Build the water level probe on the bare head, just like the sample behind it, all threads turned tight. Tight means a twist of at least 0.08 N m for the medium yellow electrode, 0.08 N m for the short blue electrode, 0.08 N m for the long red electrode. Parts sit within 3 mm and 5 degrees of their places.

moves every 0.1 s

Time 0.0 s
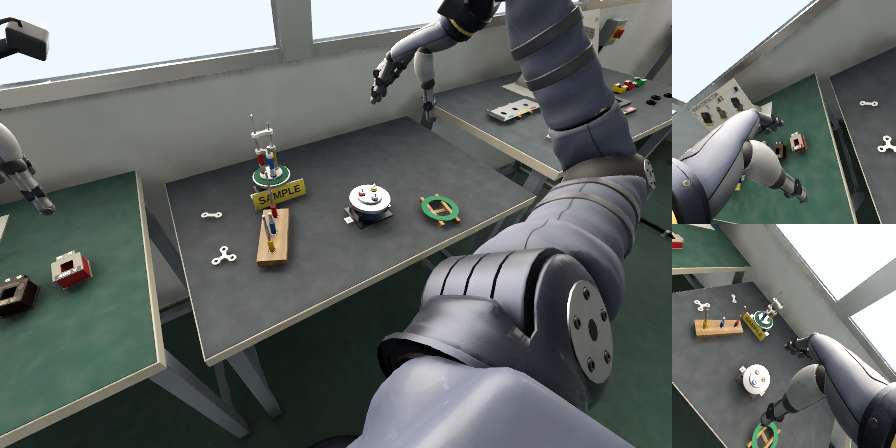C546 R532554378500600500425500567096t515488623i521606624m504606625r487607622l472604602e596561329 L399559326500600500575500433096t515512623i521394624m504394625r487393622l472396602e393539237 E451546

hold
R500498500 L500498500
R500492500e500492500 L500492500e500492500
R500483499e500483499 L500484500e500483500
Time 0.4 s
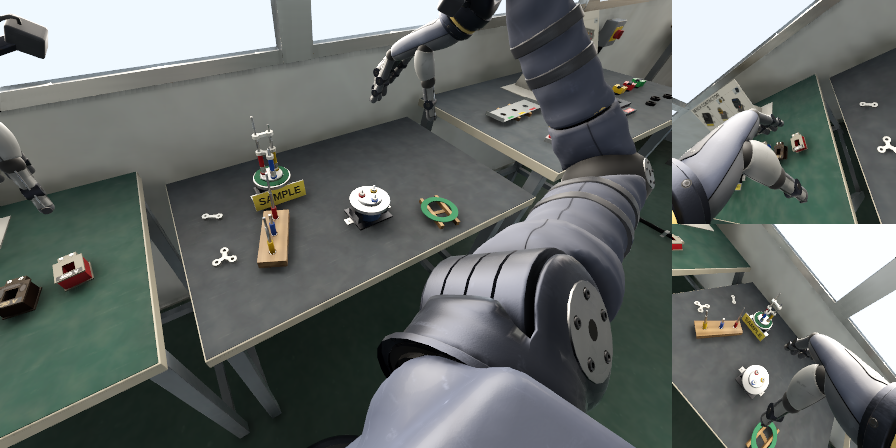C546 R532554378500600500425500567096t515488623i521606624m504606625r487607622l472604602e596562329 L400559326500600500575500433096t515512623i521394624m504394625r487393622l472396602e393540237 E451546

R500477499e500478500 L500477499e500478500
R500474499e499477502 L500473498e501476500
R500478500e499480502 L500477499e501479500
R500483500e499484501 L500483501e500484501
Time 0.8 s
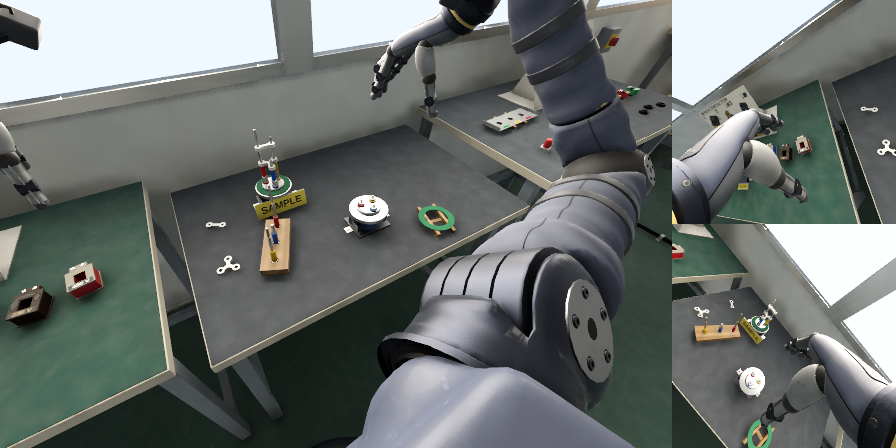C546 R532552378500600500425500567096t515488623i521606624m504606625r487607622l472604602e595561330 L399557326500600500575500434096t515512623i521394624m504394625r487393622l472396602e393539238 E451546

R500482500e500482500 L500483501e500483500
R500481500e500481500 L500482500e500482500
R500482499e500482500 L500482499e500482500
R500482499e500482500 L500483499e500482500
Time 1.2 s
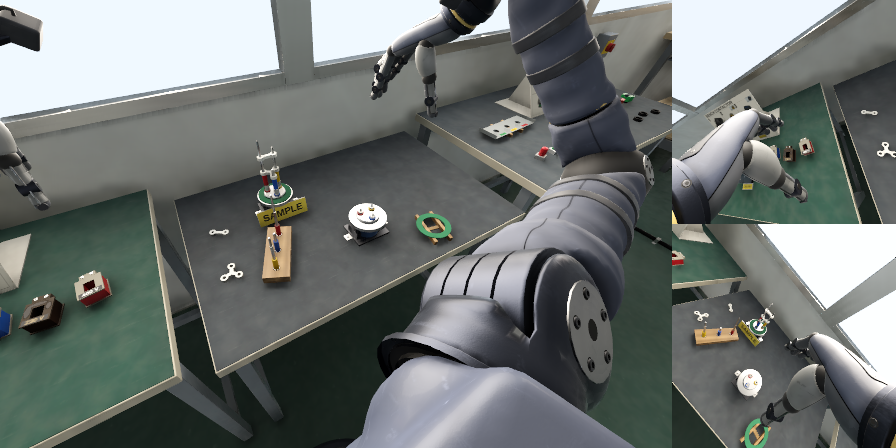C546 R532552378500600500425500567096t515488623i521606624m504606625r487607622l472604602e595561330 L399557326500600500575500434096t515512623i521394624m504394625r487393622l472396602e393539238 E451546

R500484500e500484500 L500484500e499484500
R499488500e502485497 L500488500e498485499
hold
R500500500
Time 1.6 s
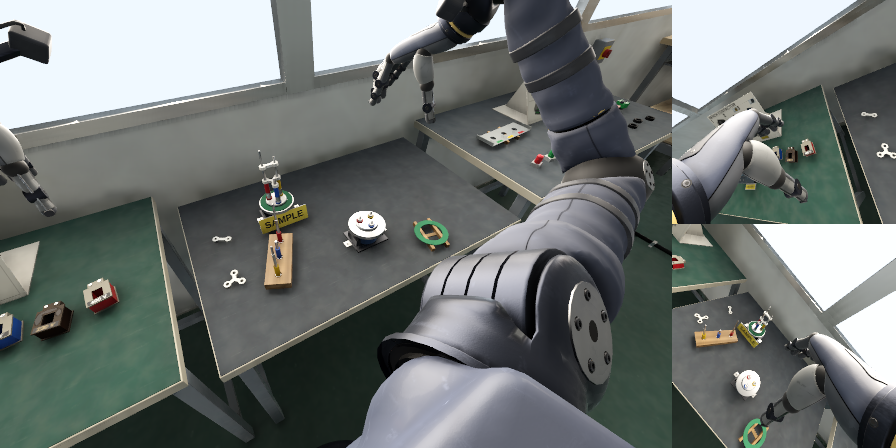C546 R531555378500600500425500567096t515488623i521606624m504606625r487607622l472604602e596561329 L399560326500600500575500433096t515512623i521394624m504394625r487393622l472396602e393540238 E451546

hold
hold
L500499500
B501500499
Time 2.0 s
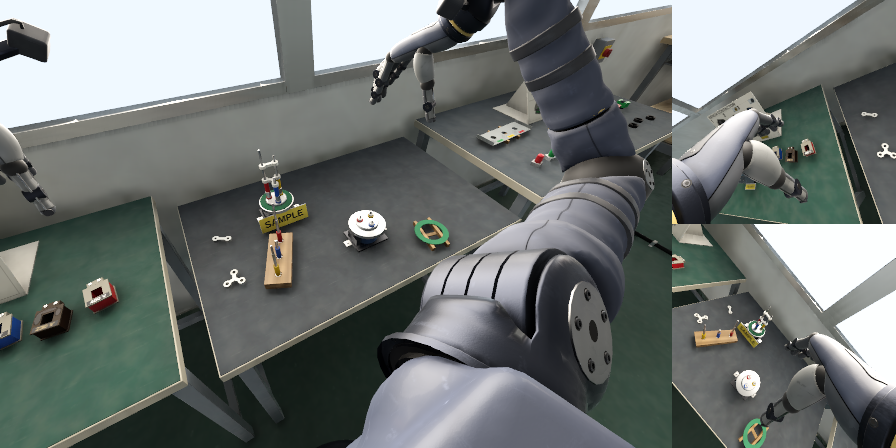C546 R531555378500600500425500567096t515488623i521606624m504606625r487607622l472604602e596561329 L399559326500600500575500433096t515512623i521394624m504394625r487393622l472396602e393540237 E451546

B508500489
B521499472
R500501502 L499501503 B534499455
L498503507 B540498448
